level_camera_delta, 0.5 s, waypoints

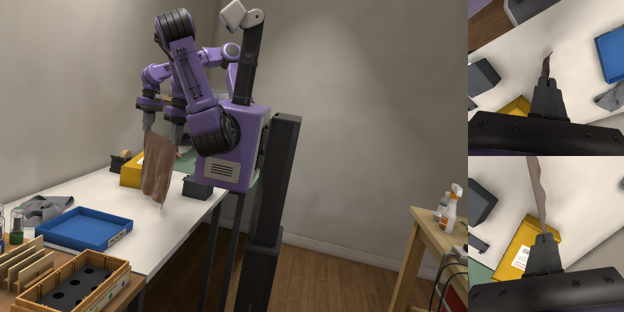R -307 272 1470, 0 100 0, -76 0 -65, 2. L -166 272 1304, 0 100 0, -76 0 -64, 2. Base. Camera 554, 4 22 98, 99 -17 0

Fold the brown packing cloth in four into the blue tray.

R500500500500500500501 L500500500500500500501 B500500500
